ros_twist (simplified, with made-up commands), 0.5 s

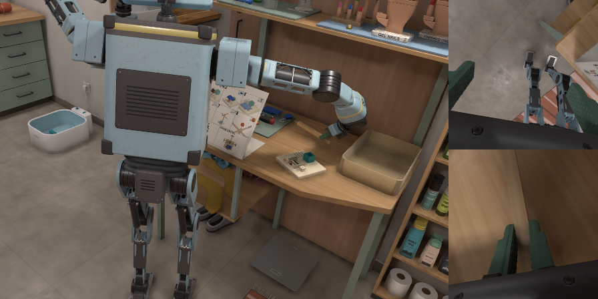R 309 -679 49, 47 44 -76, 70 -71 1, 15. L 380 261 358, 0 0 -100, 0 -100 0, 110. Base. Camera -1281 -305 900, 85 4 -53, 10 -99 8

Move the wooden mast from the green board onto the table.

right_twist: {linear: {x: -0.002, y: -0.003, z: -0.048}, angular: {x: 0.05, y: -0.06, z: 0.00}}
right_gripper: {position: 0.000}
left_twist: {linear: {x: 0.000, y: 0.000, z: 0.000}, angular: {x: 0.00, y: 0.00, z: 0.00}}
left_gripper: {position: 0.110}
cmd_vel: {linear: {x: 0.000, y: 0.000}, angular: {z: 0.000}}
